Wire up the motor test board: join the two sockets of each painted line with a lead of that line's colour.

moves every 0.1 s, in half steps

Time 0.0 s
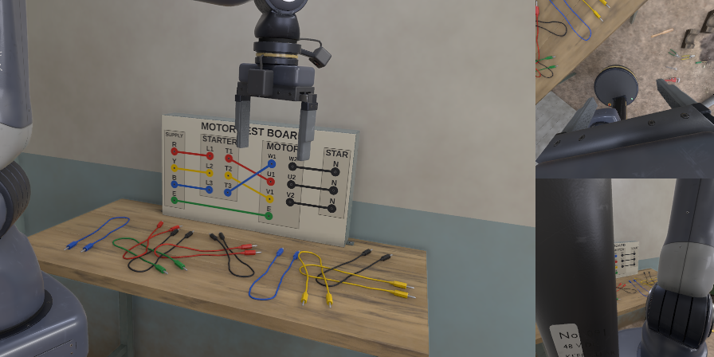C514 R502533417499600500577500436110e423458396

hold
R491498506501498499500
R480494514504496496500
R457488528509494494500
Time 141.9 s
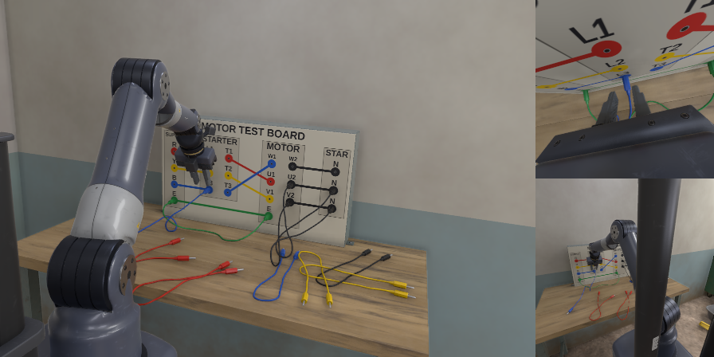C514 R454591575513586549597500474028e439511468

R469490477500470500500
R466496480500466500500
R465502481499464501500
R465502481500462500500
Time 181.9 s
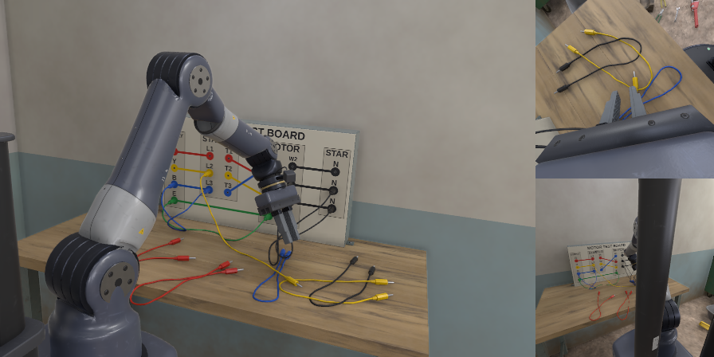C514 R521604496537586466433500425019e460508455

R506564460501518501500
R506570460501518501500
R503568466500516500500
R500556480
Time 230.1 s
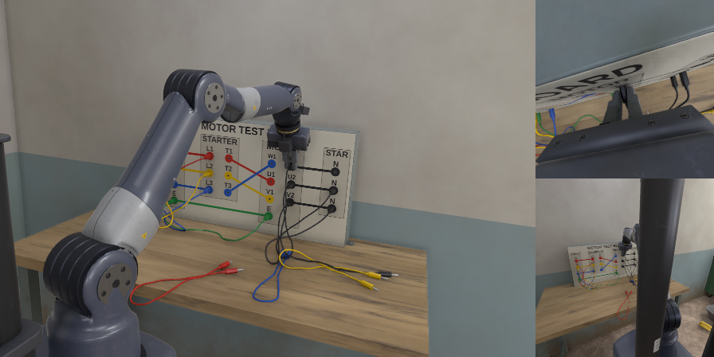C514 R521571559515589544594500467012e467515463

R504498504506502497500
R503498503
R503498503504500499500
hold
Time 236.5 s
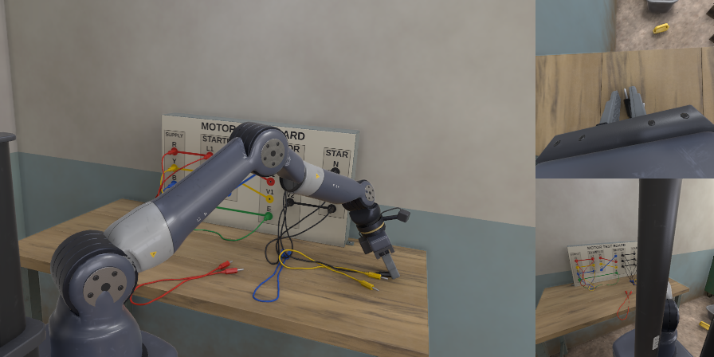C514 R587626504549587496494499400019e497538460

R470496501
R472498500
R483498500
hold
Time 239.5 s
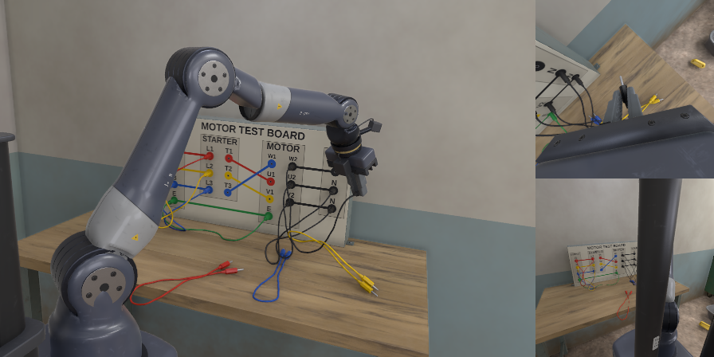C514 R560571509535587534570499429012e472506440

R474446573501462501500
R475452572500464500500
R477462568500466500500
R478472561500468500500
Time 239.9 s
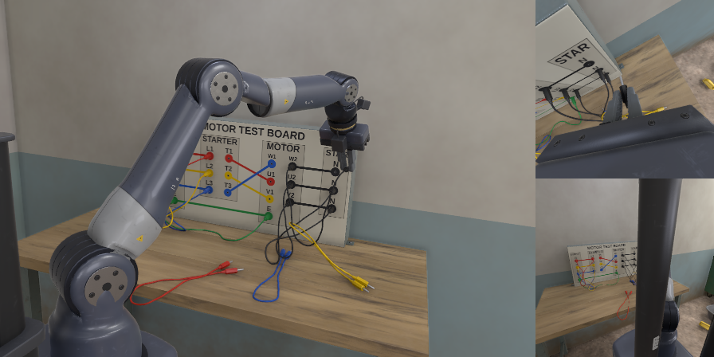C514 R555561526524587542587500451012e476511447

R481478549501474499500
R484484538503480500500
R488490525501486501500
R494494514500492500500
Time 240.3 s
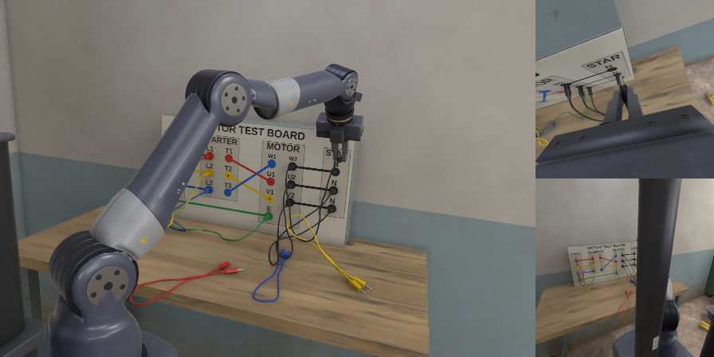C514 R552558535516587546594500466012e479515452

hold
hold
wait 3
R500498497
hold
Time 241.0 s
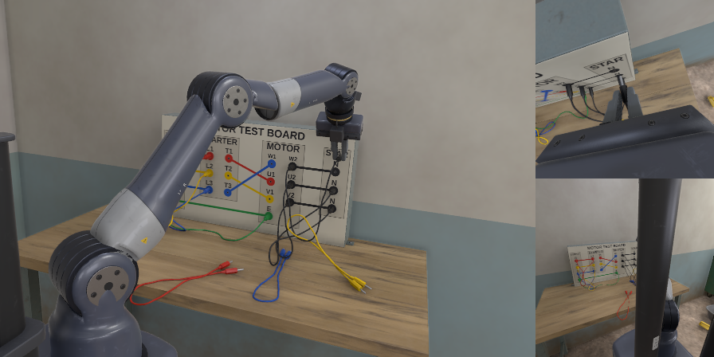C514 R552558535516587546594500467012e479515452

R499500496
hold
hold
R497510503
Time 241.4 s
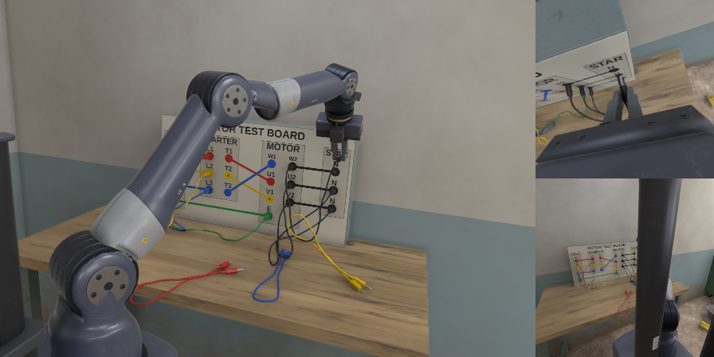C514 R552558535516587546594500467012e479515452

R491526508
R487546515
R486552520
R490544524
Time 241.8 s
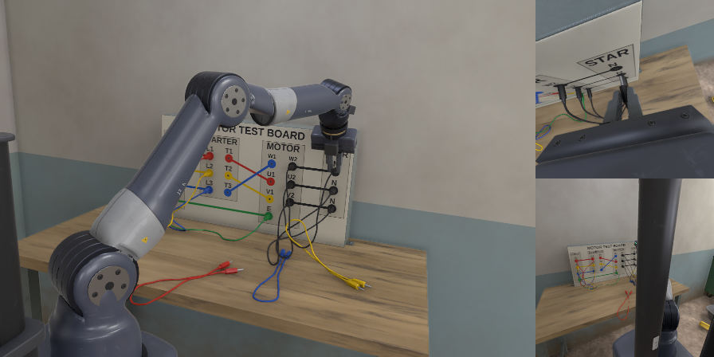C514 R549568539516587546594500467012e478515453

R497526523
R503512523
R504502518
R503498514
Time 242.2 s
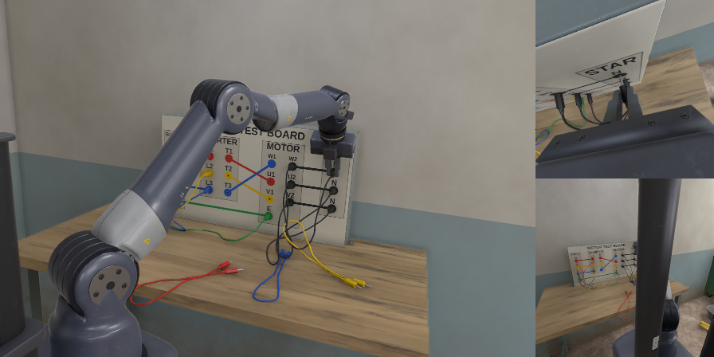C514 R550571544516587546594500467012e480519457

R503496509
hold
hold
R506498514
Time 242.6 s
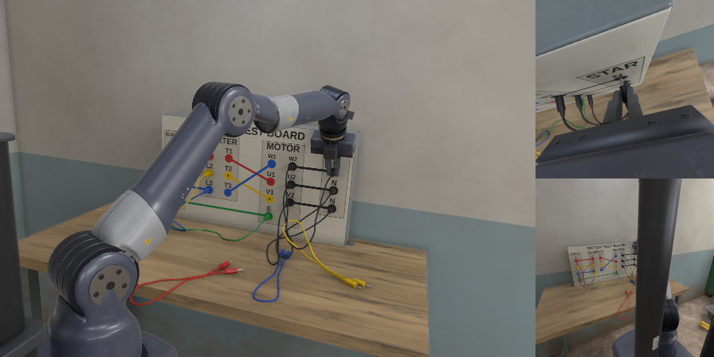C514 R550571545516587546594500467012e480520458

R510500530504500499500
R514500537
R512500535506500497500
R512500535
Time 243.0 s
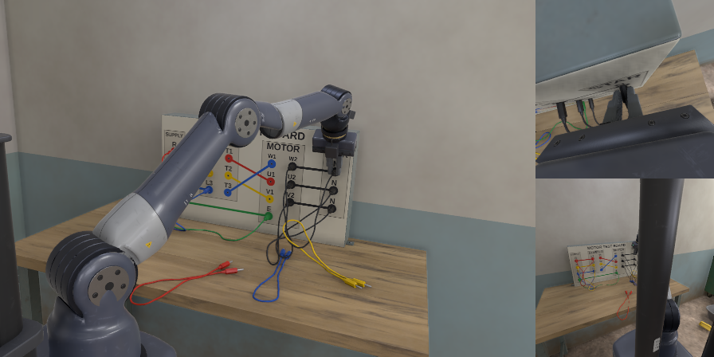C514 R551571548515588545595501467012e483526462

R510500527507502496500
hold
hold
R506500514
R501498504506500497500
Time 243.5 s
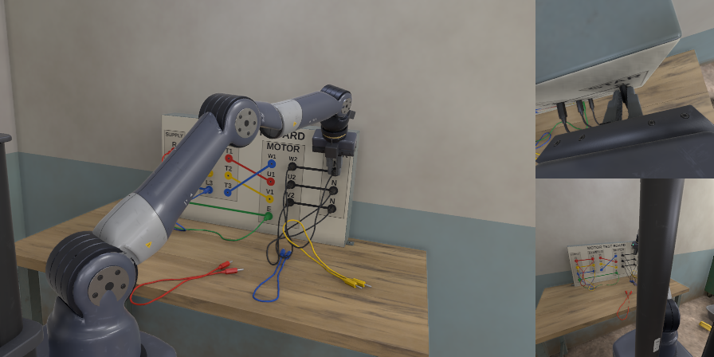C514 R551571548515588545594501467012e483525462

R500498503
hold
hold
R500498503501500499516
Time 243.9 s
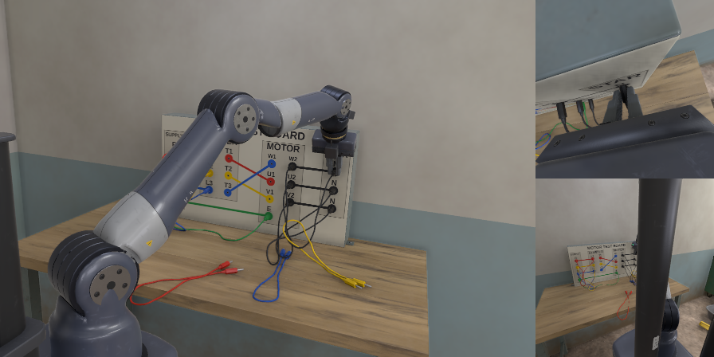C514 R551571548516587546594501467012e483524461

R500496500
R497490494
R494480486
R490466473500502500500
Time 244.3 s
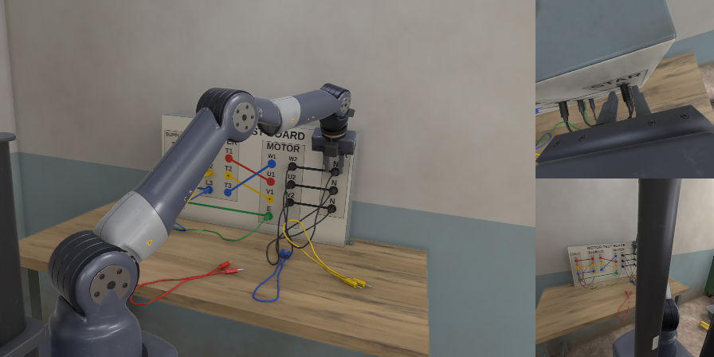C514 R551569547516587546594500467028e482522460

R483458457500504500496
R474466439499506501500
R464478420496510501500
R457496408496514501500
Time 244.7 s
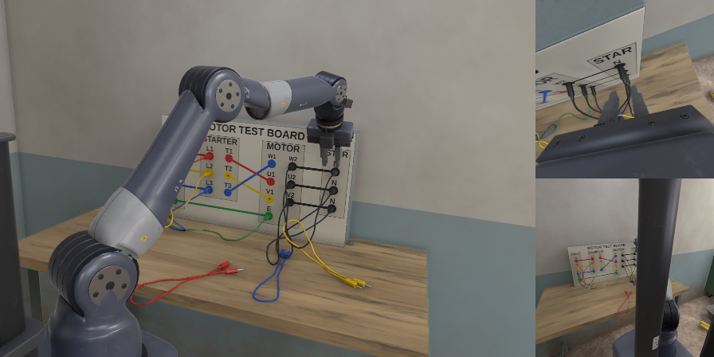C514 R546562535518588544593500462024e474511450

R453510401496518501500
R451524399494520503500
R451536405493520504500
R453548409493522504500
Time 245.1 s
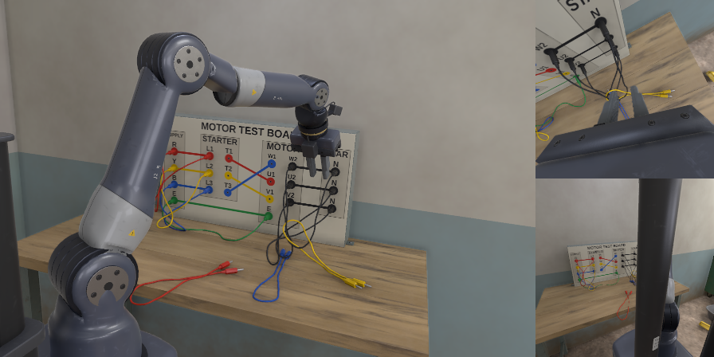C514 R535567514523590538586500449024e460500436

R453558412494522503500
R456564418496520504500
R457570422494520506500
R458574426494522506500
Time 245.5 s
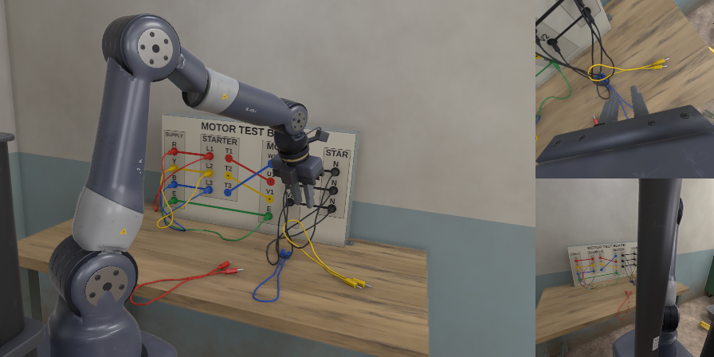C514 R525581495526591531577500436024e450495426

R461576429494520506500
R461580429496520504500
R462578430494520503500
R461576432496518504500
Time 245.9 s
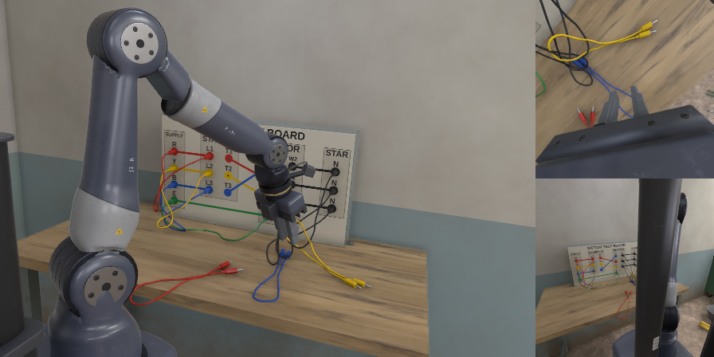C514 R516598480528593524566500425024e446494423

R464572437496516504500
R474554450497512503500
R483534469499508501500
R492514486
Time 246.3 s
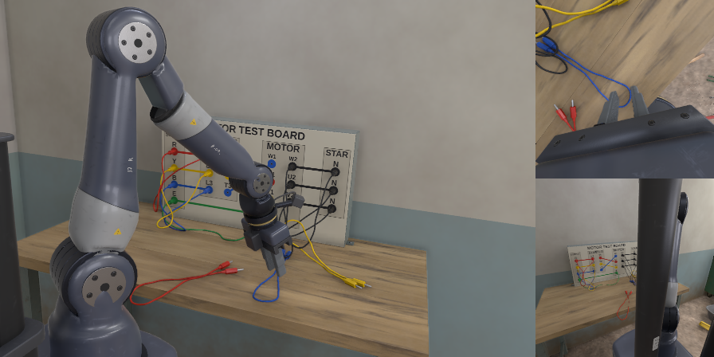C514 R510610469528594520559500419024e446494422

hold
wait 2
R500500500
hold
R501502501
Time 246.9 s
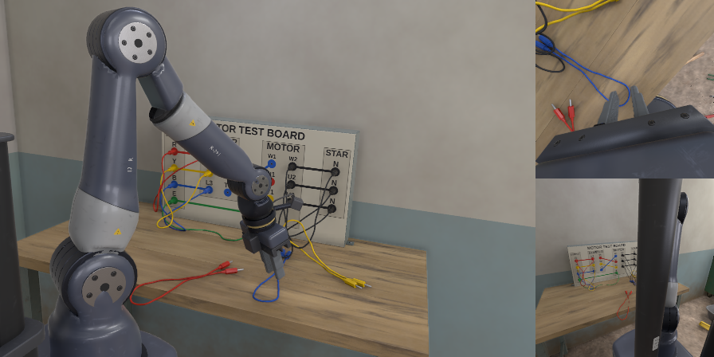C514 R510611469528594520558500419024e446494422

hold
hold
hold
R501512499
R503528500
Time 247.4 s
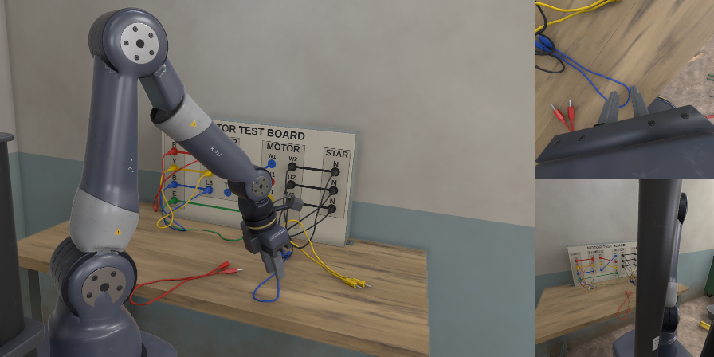C514 R510612469528594520559500419024e448495423

R506542500
R506548500
R503546500
R500536500
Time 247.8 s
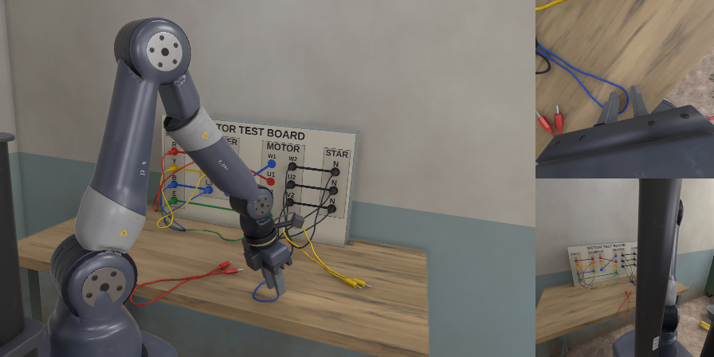C514 R511621469527594520559500419024e456497429

R499526499
R499514499
R501506499
hold
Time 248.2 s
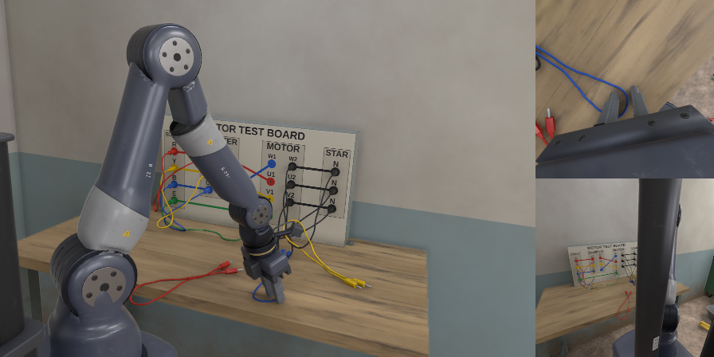C514 R511625469527594520559500419024e459498431

R500500500
R500500500500500500476
hold
hold
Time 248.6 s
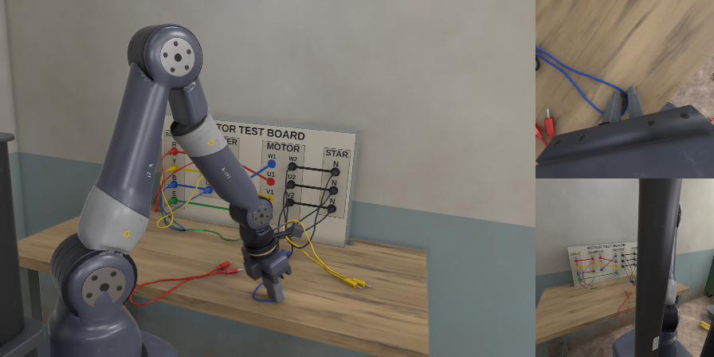C514 R511626469527594520559500419010e459498431

hold
hold
hold
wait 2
R504498490500502500500
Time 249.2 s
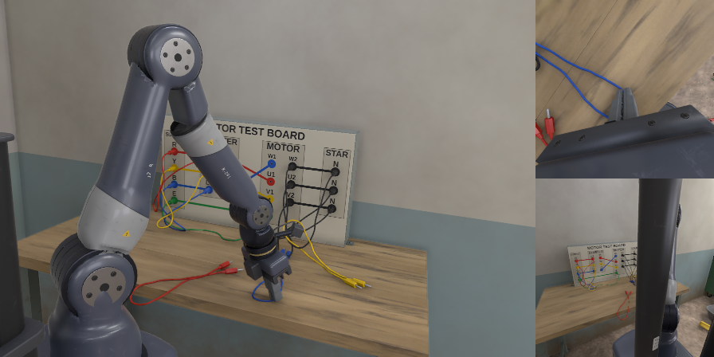C514 R511625469527594520559500419002e459498431

R512498480
R524496465500504500500
R534494452500506500500
R539494442500508500500
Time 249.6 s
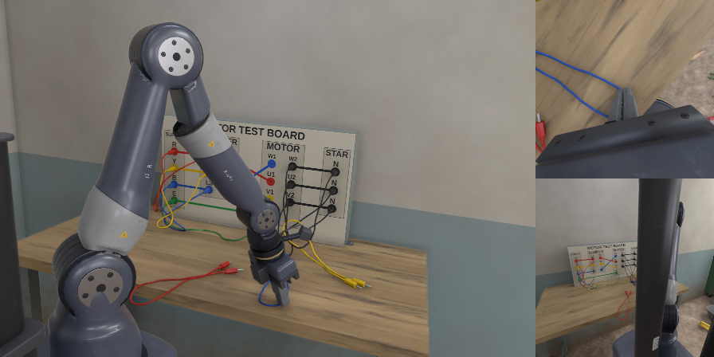C514 R516625462528594519556500417002e460498428

R540494441499508501500
R542494440497508500500
R543494438499508499500
R544494440500508500500
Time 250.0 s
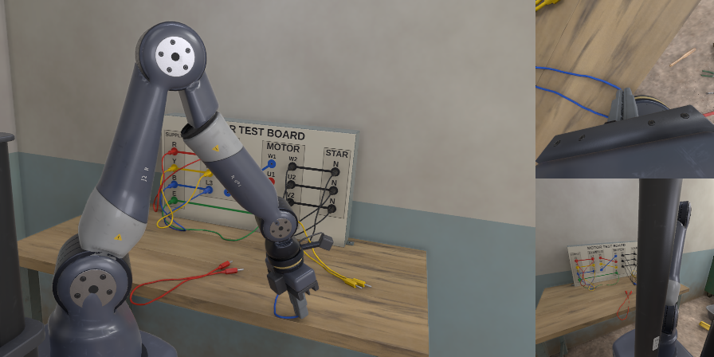C514 R525623449529594517551500414002e463498423

R544496442500508500500
R549498447499508499500
R551500450499508499500
R554504452500510500500
